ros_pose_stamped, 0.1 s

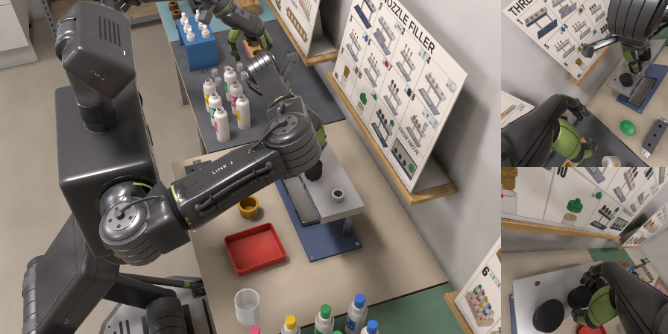R 454 47 219, -1 0 -100, 65 -76 0, 46, tips 15 16 124, 23 77 126, 7 77 126, -10 40 64, -22 40 58. L 393 303 315, -1 0 -100, -94 35 0, 46, tips 16 -16 124, 24 -77 126, 6 -77 125, -10 -40 66, -21 -39 60. Base. Camera 126 -814 1151, 15 66 -74, 96 -27 -5
right_pose: {position: {x: 0.4543, y: 0.0468, z: 0.2193}, orientation: {x: -0.938, y: -0.346, z: 0.004, w: 0.001}}
right_gripper: {position: 0.0457}
right_thumb: {thumb_x: 0.0155, thumb_y: 0.0165, thumb_z: 0.1245}
right_index: {index_x: 0.0233, index_y: 0.0773, index_z: 0.1258}
right_middle: {middle_x: 0.0067, middle_y: 0.0770, middle_z: 0.1257}
right_ring: {ring_x: -0.0099, ring_y: 0.0405, ring_z: 0.0639}
right_little: {little_x: -0.0218, little_y: 0.0397, little_z: 0.0578}
left_pose: {position: {x: 0.3928, y: 0.3028, z: 0.3155}, orientation: {x: 0.571, y: -0.821, z: -0.001, w: 0.002}}
left_gripper: {position: 0.0459}
left_thumb: {thumb_x: 0.0156, thumb_y: -0.0162, thumb_z: 0.1241}
left_index: {index_x: 0.0241, index_y: -0.0771, index_z: 0.1257}
left_middle: {middle_x: 0.0058, middle_y: -0.0771, middle_z: 0.1250}
left_ring: {ring_x: -0.0098, ring_y: -0.0400, ring_z: 0.0659}
left_little: {little_x: -0.0214, little_y: -0.0387, little_z: 0.0599}
base: {forward: 0.0000, left: 0.0000, turn_left: 0.000}

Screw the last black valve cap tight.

right_pose: {position: {x: 0.4534, y: 0.0462, z: 0.2189}, orientation: {x: -0.841, y: -0.541, z: 0.005, w: 0.002}}
right_gripper: {position: 0.0458}
right_thumb: {thumb_x: 0.0153, thumb_y: 0.0166, thumb_z: 0.1245}
right_index: {index_x: 0.0233, index_y: 0.0772, index_z: 0.1258}
right_middle: {middle_x: 0.0066, middle_y: 0.0778, middle_z: 0.1258}
right_ring: {ring_x: -0.0099, ring_y: 0.0405, ring_z: 0.0659}
right_little: {little_x: -0.0216, little_y: 0.0397, little_z: 0.0580}
left_pose: {position: {x: 0.3927, y: 0.3032, z: 0.3154}, orientation: {x: 0.571, y: -0.821, z: -0.001, w: 0.002}}
left_gripper: {position: 0.0461}
left_thumb: {thumb_x: 0.0158, thumb_y: -0.0159, thumb_z: 0.1241}
left_index: {index_x: 0.0241, index_y: -0.0770, index_z: 0.1257}
left_middle: {middle_x: 0.0059, middle_y: -0.0775, middle_z: 0.1249}
left_ring: {ring_x: -0.0099, ring_y: -0.0400, ring_z: 0.0658}
left_little: {little_x: -0.0216, little_y: -0.0387, little_z: 0.0596}
base: {forward: 0.0001, left: 0.0000, turn_left: 0.000}
